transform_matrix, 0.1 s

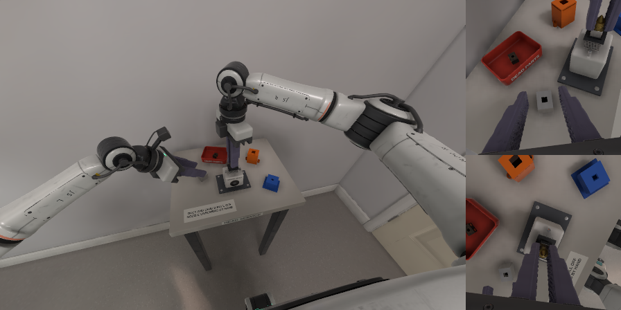R 499 -96 894, 0 0 -100, -97 -23 0, 13. L 536 25 844, 34 -58 -74, -86 -51 0, 46. Base. Camera 150 -18 1270, 70 -16 -70, -22 -98 0
right matrix: 0.233 -0.972 -0.002 0.499 -0.972 -0.233 0.005 -0.096 -0.005 0.000 -1.000 0.894; gripper: 0.013
left matrix: 0.378 -0.861 0.341 0.536 -0.635 -0.509 -0.581 0.025 0.674 0.003 -0.739 0.844; gripper: 0.046
base: 0.000 0.000 0.000

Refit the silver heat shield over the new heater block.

right matrix: -0.208 -0.978 -0.011 0.499 -0.978 0.208 0.001 -0.096 0.001 0.011 -1.000 0.895; gripper: 0.028
left matrix: 0.376 -0.861 0.341 0.535 -0.635 -0.508 -0.582 0.025 0.675 0.002 -0.738 0.844
